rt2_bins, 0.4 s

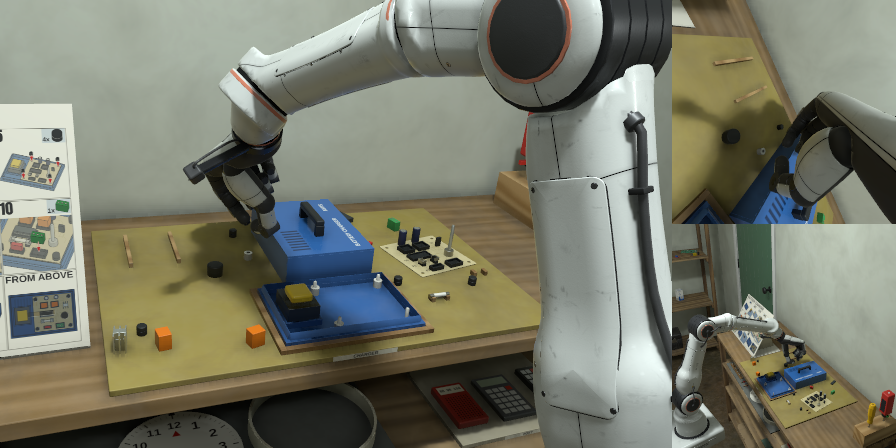R 713 -25 885, 3 -39 -92, 99 10 -2, 6, tips 24 47 154, 25 87 157, 9 61 106, -14 57 94, -30 56 85. Base. Camera -108 389 1310, 75 -52 -41, -53 -84 9

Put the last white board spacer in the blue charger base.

0 131 128 109 126 128 125 243 128 128 128 128 128 128 128 128 128 128 128 128 128 128 128 128 128 128
